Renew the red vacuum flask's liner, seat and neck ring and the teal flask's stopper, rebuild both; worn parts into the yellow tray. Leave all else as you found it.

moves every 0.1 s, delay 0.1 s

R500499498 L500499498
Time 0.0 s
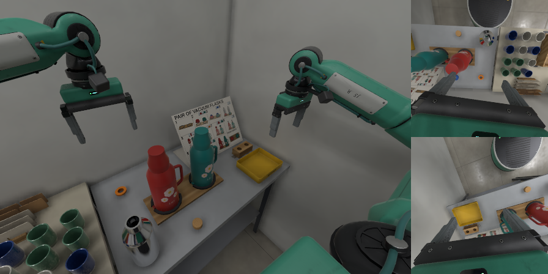C535 R573582376500600501414501448110e639561319 L445564342500600500414500448110e389522268 E469535

R500496498 L500496498
R499489498e499492502 L499490498e501492502
R499481499e499483502 L499482498e501483502
R499474498e498478502 L500474498e501477502
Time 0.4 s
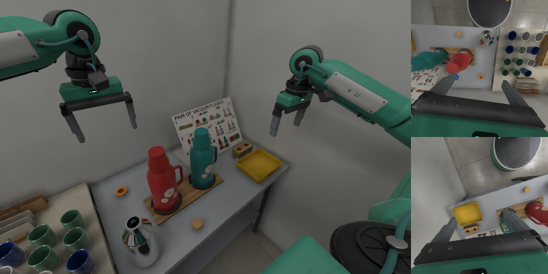C535 R573582375500600501414500448110e639563319 L444563342500600500414500448110e389523268 E469535

R500471498e497479504 L500472498e503477502
R500473498e498480504 L500473498e502477502
R500476499e498479503 L500476498e502479502
R500480498e499479501 L499480498e501480502
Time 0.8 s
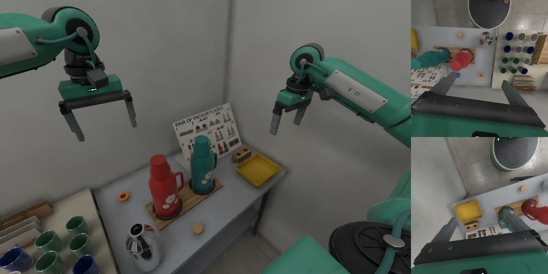C535 R573580375500600501414500448110e639563320 L445562342500600500414500448110e390522268 E469535

R499485499e501479499 L499486499e500483502
R499493498 L499493498
hold
hold
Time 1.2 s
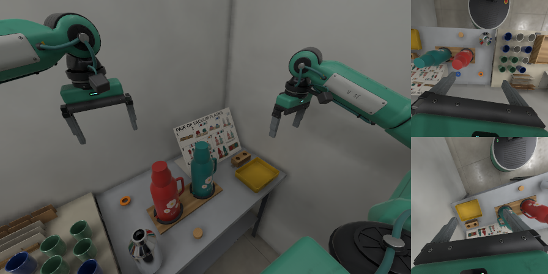C535 R573583376500600501414501448110e639561320 L445564342500600500414500448110e389522268 E469535

L500498499
hold
hold
R498500498
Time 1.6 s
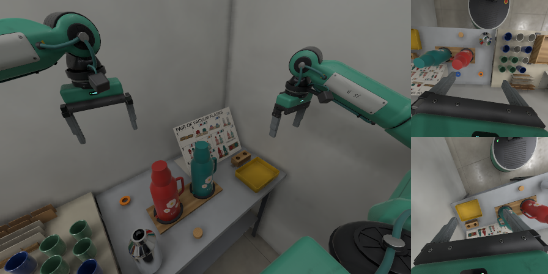C535 R573582375500600501414500448110e639561319 L445564342500600500414500448110e389522268 E469535

R496503499500499500500
R492507501500498499500
R487510502500497499500
R483515502499497499500
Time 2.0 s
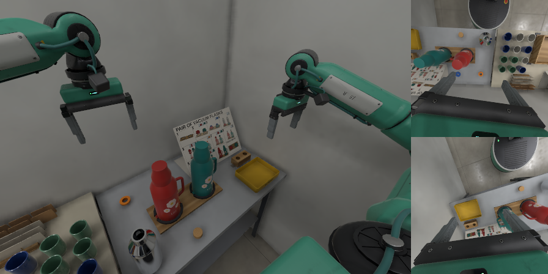C535 R570585376501600500415501447110e638562321 L445564342500600500414500448110e389522268 E469535

R480519501499496500500
R476524500499495500500
R473528499498494500500e484519518
R470532498498494500500e481524520
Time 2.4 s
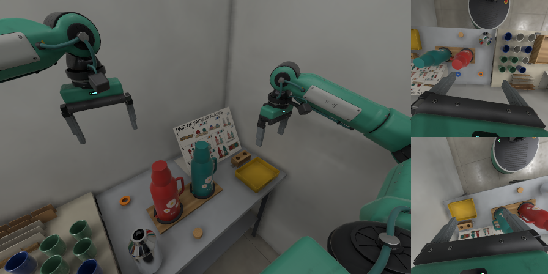C535 R561594377502600499419500441110e634566326 L445564342500600500414500448110e389522268 E469535

R467537496497494501500e480528519
R464541493497493502500e481530516
R463545489496493503500e479535514
R461548484496493504500e478539511
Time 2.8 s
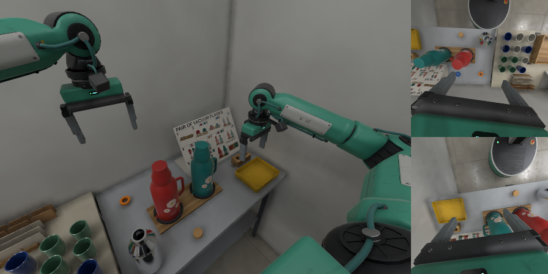C535 R547611376500600494425496434110e627576333 L445564342500600500414500448110e389522268 E469535

R461551478495494504500e478544507
R460552473495495505500e478548502
R460554468494495506500e477552497
R461554463493496508500e478554490
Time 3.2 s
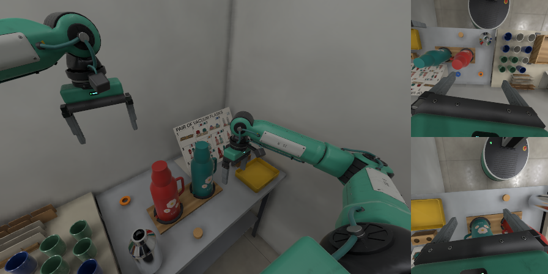C535 R533630368496599487431488429110e618594336 L445564342500600500414500448110e389522268 E469535

R462553458493497508500e479556483
R464551453492499509500e480556476
R466549449492500509500e482555469
R469546447491501509500e484553462
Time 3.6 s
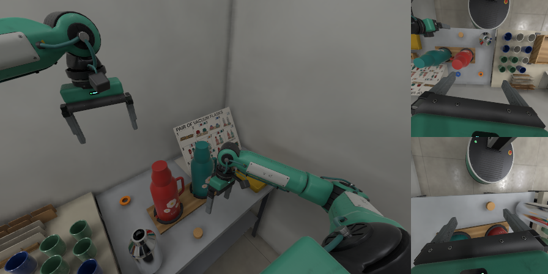C535 R515655349484595475437470429110e610617329 L445564342500600500414500448110e390522268 E469535

R471542445491503509500e484550455
R474538444491505508500e486546449
R477533443491506508500e488542445
R479529444491507507500e489536442
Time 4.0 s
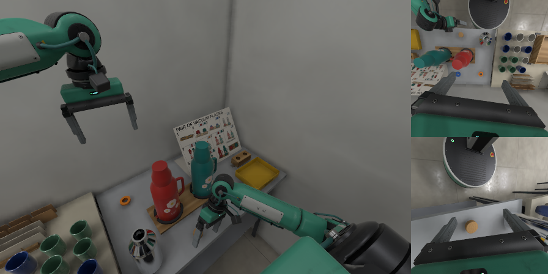C535 R504673326471588463438453437110e604638311 L445564342500600500414500448110e390522268 E469535

R482526446491509507500e490530439
R485522449491510506500e491524437
R488520451491510505500e492520436
R491516454491510504500e492513438
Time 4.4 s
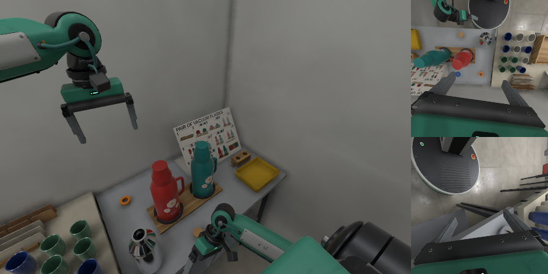C535 R497683307459580457436441450110e601651285 L445564342500600500414500448110e390522268 E469535

R493514457492511503500e492508439
R495512462493511501500e492503443
R497511465493510501500e492500446
R498509468494510500500e493497450
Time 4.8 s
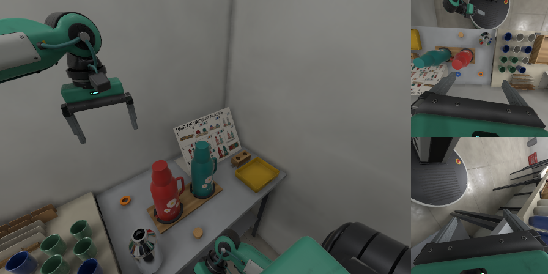C535 R494690288448572455432433470110e598655260 L445564342500600500414500448110e390522269 E469535

R500507472495509500500e494495456
R501506476495508499500e494494461
R502505479496508499500e494493466
R502504483497507499500e495494472
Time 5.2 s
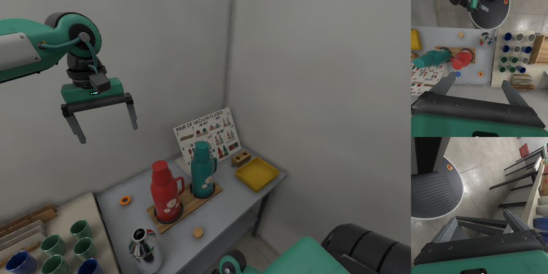C535 R494693278443569456430431483110e595652240 L445564343500600500414500448110e390522269 E469535

R502503486497505499500e496494478
R501502489498504499500e496495484
R501502492499503499500e497497489
R501501495e498499494
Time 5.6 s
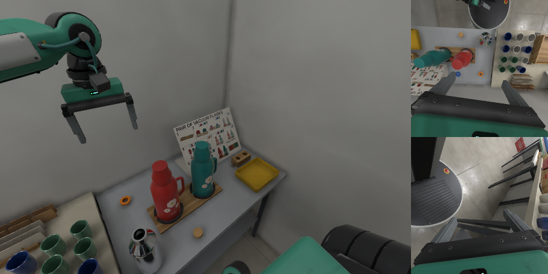C535 R495695272440568458428432492110e594650230 L445564343500600500414500448110e390522269 E469535

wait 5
R500499499
hold
hold
hold
B501496497
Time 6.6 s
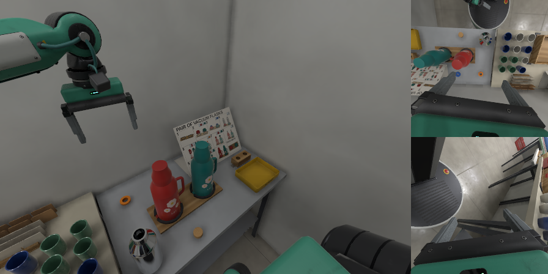C535 R495695271440569459427432493110e594649228 L445564343500600500414500448110e390522269 E469535

B503487489
B505475479
R503500501 B507463470
B509453461
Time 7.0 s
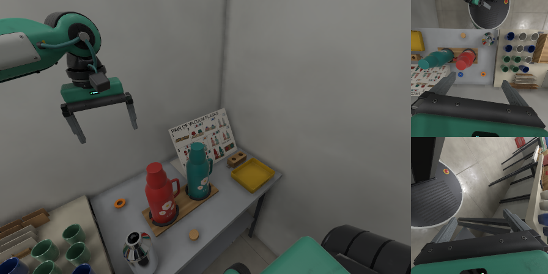C535 R496695272440569459427432493110e595649230 L445563343501600501414501448110e392522270 E469535

B510444454
B511438449
B511434446
B511434446
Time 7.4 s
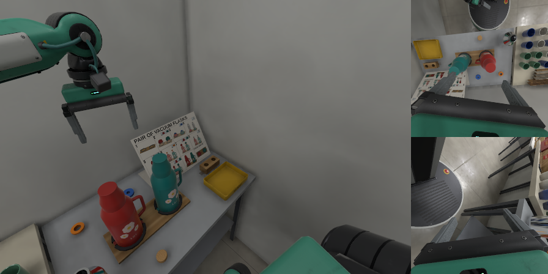C535 R495695271440569459427432493110e594649228 L445564343500600500414500448110e391522269 E469535

R501499499 B511436447
B510439449
B509445454
R499499498500500500500 B508453462
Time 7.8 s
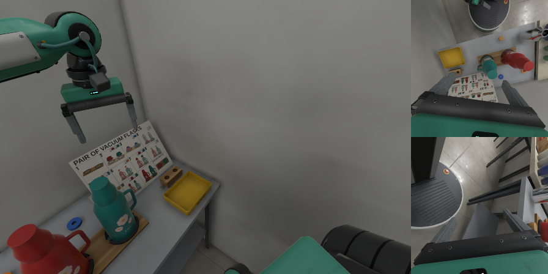C535 R495695270440568459427432493110e594649227 L445564342500600500414500448110e390522268 E469535

B507464470
B505476479
B503488489
hold
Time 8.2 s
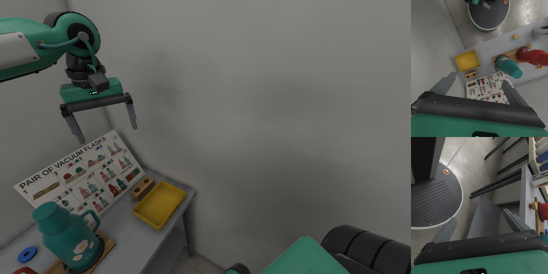C535 R494695270440568458427432493110e592649227 L444563342500600500414500448110e388522267 E469535

hold
hold
hold
L502499500
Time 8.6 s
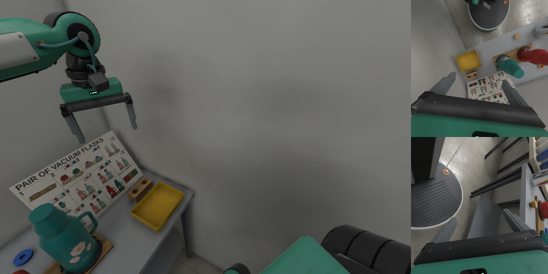C535 R495695271440568459427432493110e594649228 L445563343500600500414500448110e390522269 E469535

L500499499 E511503
E535509
R499499498 E568518
E602526
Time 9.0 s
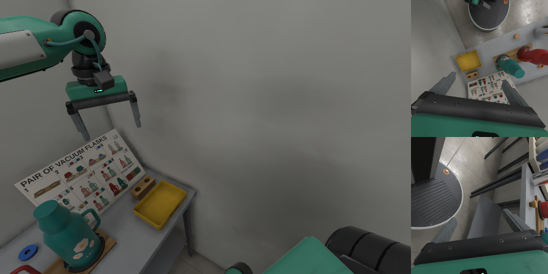C536 R496694271438568461427432496110e593649224 L449563345500600500412500452110e391522273 E471536

E627533
E641536
E640536
E625532
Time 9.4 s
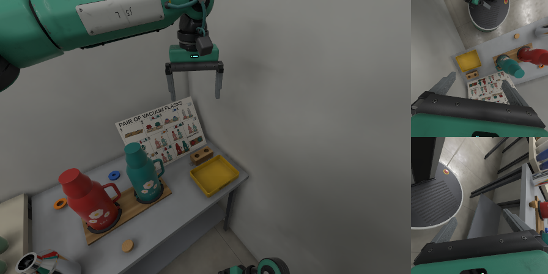C543 R517692271427568493433432530110e582646185 L508561359500600500400500497110e424519321 E498543

E598525
E561516
hold
hold
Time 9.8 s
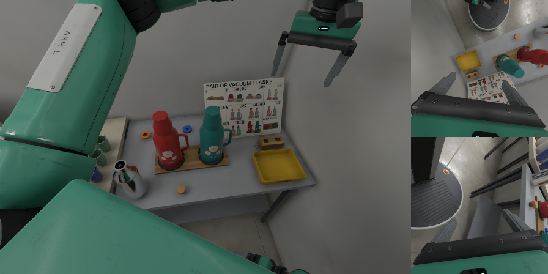C549 R534690263432568527454432556110e554644157 L566558345500600500409500542110e474517349 E525549

hold
hold
hold
hold
L491503502500500500484
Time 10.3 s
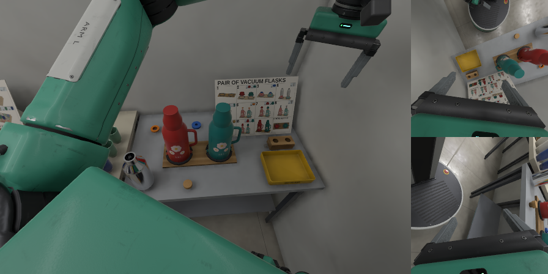C550 R535689262433568529456432558110e551644155 L570558342500600500411500546110e478517350 E527550

L480508505
L466513510500502500500
L456518514500503500500
L448522517500504500500
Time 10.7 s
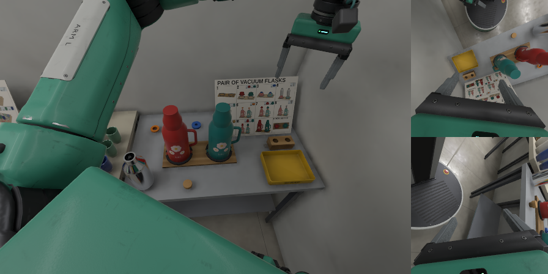C550 R535689262433568529456432558110e551644155 L563561345500600500412500547094e471519353 E527550

L444524517500504500500e445516511
L443524517500505500500e443516507
L444524516500505500500e445519504
L445524517500504501500e446520501
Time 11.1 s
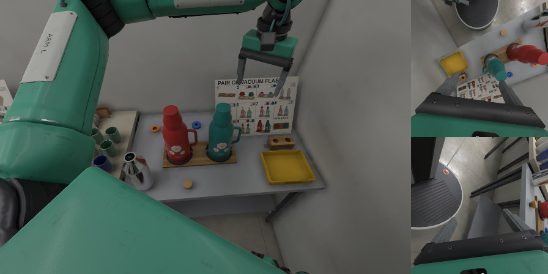C550 R535689262433568529456432558110e551643155 L538573353501600500415500553094e448525358 E527550

L444524518500504501500e446520497
L444525517500504501500e446520493
L444524517500504501500e448521490
L445524517500505501500e449521487
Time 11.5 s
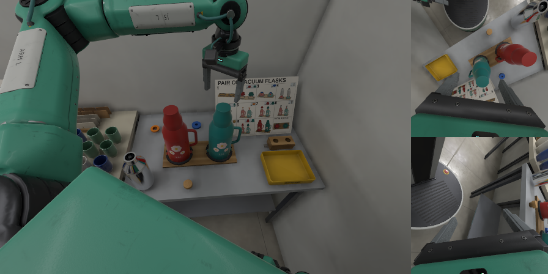C550 R535689262433568529456432558110e551644155 L515583361500600500419500558094e425534357 E527550

L445525517500505500500e450520483
L445525517500504500500e453519480
L445525516500504501500e456518478
L450524515500504501500
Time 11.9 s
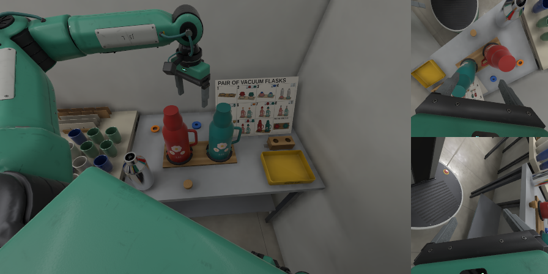C550 R535689262433568529456432558110e552643155 L492594369501600500423500563094e404543350 E527550

L456521513500503500500
L468516509500502500500
L479511505
L491505502
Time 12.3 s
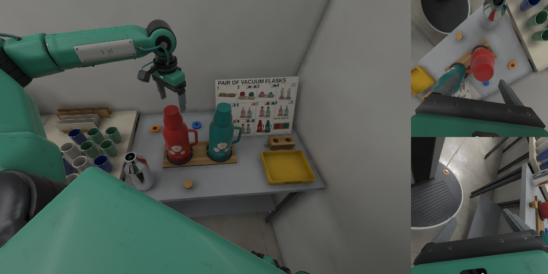C550 R536689262433568529456432558110e552644155 L475603374501600500425501566094e390549341 E527550

hold
hold
hold
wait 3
L501498498
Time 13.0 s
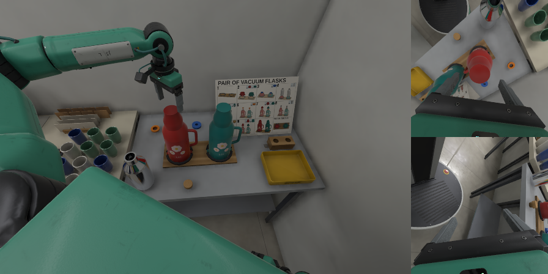C550 R536689262433568529456432558110e552644155 L474604375500600500425500566094e388550340 E527550

L502497497
hold
hold
hold
L499512498
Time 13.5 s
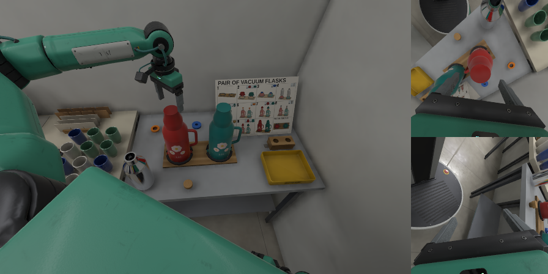C550 R536689262433568529456432558110e552644155 L474603374500600500425500566094e388550340 E527550

L498526497500500501500
L498536497
L500536498
L500532498e500507501
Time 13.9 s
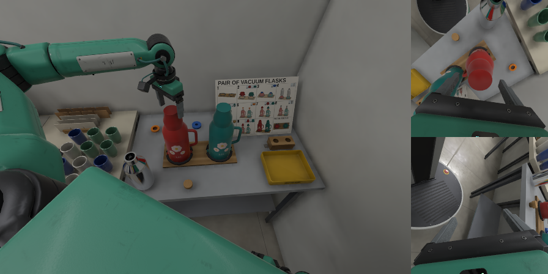C550 R536689262433568529456432558110e552644155 L474611374500600500425500566094e388553340 E527550

L500525498e501502501
L500513499e501501501
L501503499501500500460
L501498499500500500460
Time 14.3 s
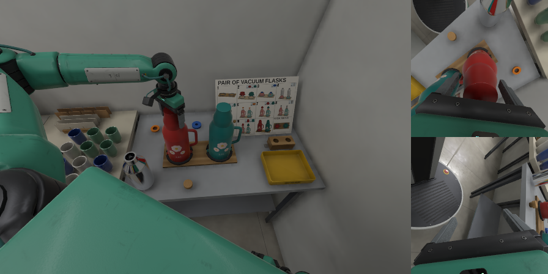C550 R536689262433568529456432558110e552644155 L473623374499600500425500566094e388554341 E527550

L500499498500500500460
L500499498500500500460
L501499498500498500490
L501499498500488500490
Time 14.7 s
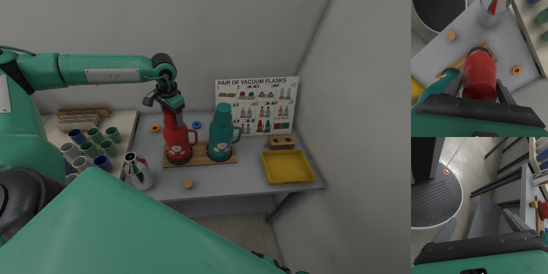C550 R536689262433568529456432558110e552644155 L473624374500600500425500566074e388555340 E527550

L501499499501475500490
L501499499501460500500
L501499499501449500500
L501499498501444500500e500499500
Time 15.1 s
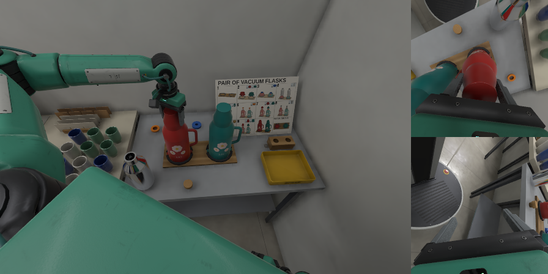C550 R536689262433568529456432558110e552644155 L473624374500600500408500539074e388555341 E527550

L500499499501444500500
L500499499501444500500
L500499499501443501500e502499501
L500498498501444501500
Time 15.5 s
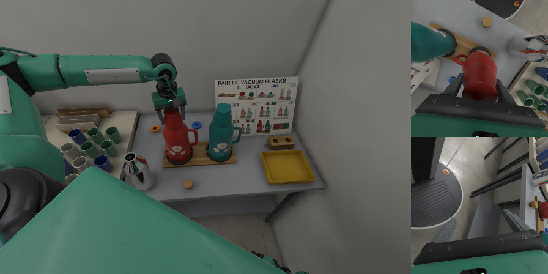C550 R536690262433568529456432558110e552644155 L473624374500600500409500459074e388556340 E527550

L500498498501443501500
L500499499500443501500
L500499499500444501500e502499502
L500498498500444501500
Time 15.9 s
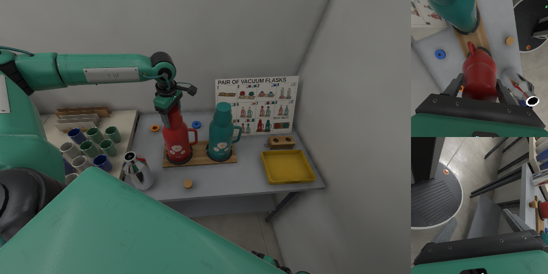C550 R536688262433568529456432558110e552644155 L474623374501600500458501409074e388555340 E527550

L500498498500444501500
L500498498500443501500e502498501
L500498498500444501500
L500498498499444501500
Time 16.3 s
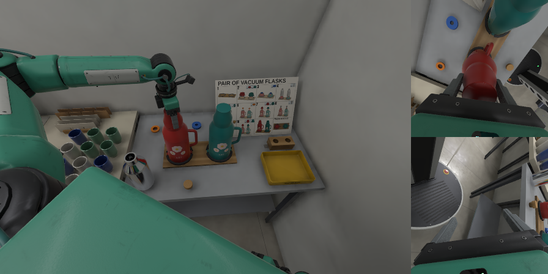C550 R536690262433568529456432558110e552644155 L474624374501600501537500407074e388556340 E527550

L500498498499443501500
L500498497499443501500
L500498497499444501500e503497502
L500498497499444501500
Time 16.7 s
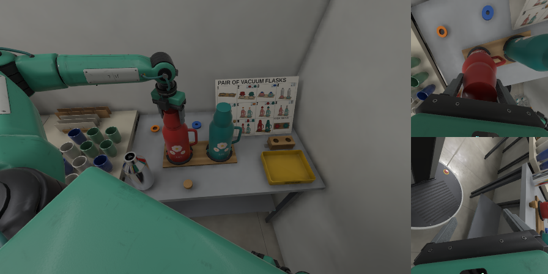C550 R536689262433568529456432558110e552644155 L473623374501600501596500473074e388556340 E527550

L501498498499443501500
L501498498499443500500
L500498498499444500500e501499501
L500498498500446500500
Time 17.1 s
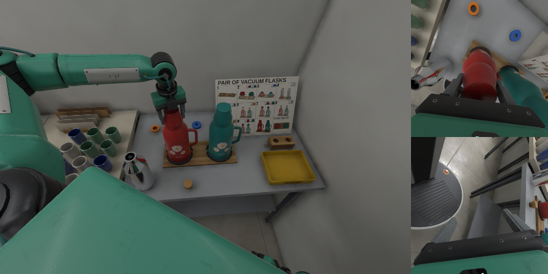C550 R536689262433568529456432558110e552644155 L474623374500600501586500551074e388555340 E527550

L501498498500451500500
L501498498499461500500
L501498498499473500500
L501499498500486500500
